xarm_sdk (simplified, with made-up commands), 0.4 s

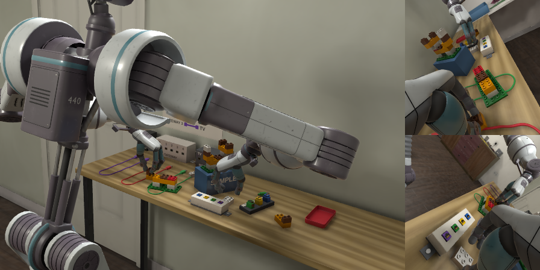R 574 -134 848, 21 3 -98, -24 97 -2, 43, tips 21 26 153, 30 90 154, 6 90 154. L 565 257 828, 0 -2 -100, -32 95 -2, 11, tips 21 -42 153, 29 -72 155, 6 -73 154. Base. Camera -745 -894 1547, 79 53 -31, 57 -82 5
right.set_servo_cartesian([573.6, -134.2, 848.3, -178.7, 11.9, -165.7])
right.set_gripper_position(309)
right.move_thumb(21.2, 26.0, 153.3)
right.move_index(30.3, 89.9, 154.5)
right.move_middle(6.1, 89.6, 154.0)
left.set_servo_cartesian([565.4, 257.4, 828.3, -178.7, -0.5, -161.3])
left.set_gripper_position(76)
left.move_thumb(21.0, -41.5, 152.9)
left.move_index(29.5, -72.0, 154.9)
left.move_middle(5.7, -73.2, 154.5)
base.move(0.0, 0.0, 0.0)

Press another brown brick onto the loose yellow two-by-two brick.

right.set_servo_cartesian([573.6, -134.1, 848.1, -178.7, 11.9, -165.7])
right.set_gripper_position(315)
right.move_thumb(21.4, 25.6, 153.3)
right.move_index(30.3, 90.1, 154.5)
right.move_middle(6.1, 89.5, 154.1)
left.set_servo_cartesian([565.4, 257.4, 830.3, -178.7, -0.5, -161.3])
left.set_gripper_position(0)
left.move_thumb(23.2, -56.0, 148.4)
left.move_index(29.2, -62.2, 151.7)
left.move_middle(5.8, -69.3, 153.0)
base.move(0.2, 0.1, 0.0)
